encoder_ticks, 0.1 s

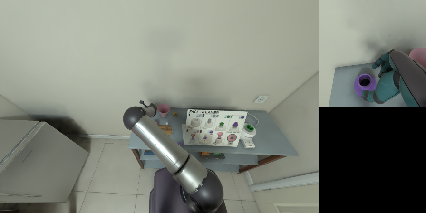R joints -48 75 -36 81 -14 -12 107, 684 268 79, 28 48 -83, 86 -50 0, 38, tips 15 11 124, 15 83 126, 6 44 74, -10 40 66, -22 39 60. Torso joints 791. Base. Head 0 49. Camera 21 156 874, 66 0 -75, 0 -100 0
1496,2896,1640,2970,1890,1907,3263,38,15,11,124,15,83,126,6,44,74,-10,40,66,-22,39,60,791,0,0,2048,2048,2601

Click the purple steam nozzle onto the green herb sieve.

1494,2941,1635,2925,1915,1917,3267,29,15,21,123,16,73,124,6,44,74,-10,40,65,-21,40,59,791,0,0,2048,2047,2602
